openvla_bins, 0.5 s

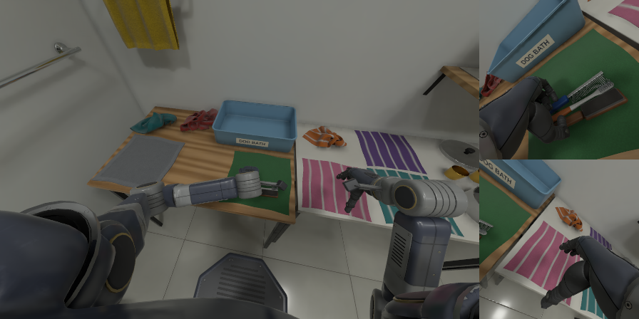R 341 105 520, 0 61 79, 20 -77 60, 96, tips 15 -12 123, 21 106 124, 4 106 125, -13 107 122, -28 104 102. L 52 108 676, 0 61 79, -10 78 -61, 18, tips 17 -24 107, 17 -70 108, 6 -43 74, -10 -41 65, -21 -40 59. Base. Head 10 52. Camera 618, 0 -62 -79

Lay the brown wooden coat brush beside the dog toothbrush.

128 128 128 128 128 128 255 128 128 128 128 128 128 128 128 128 128 128 128 128 128 128 125 115 110 128 135 138 66 128 131 128 128 124 128 128 128 128 128 128 128 128 128 128 128 128 128 128 128
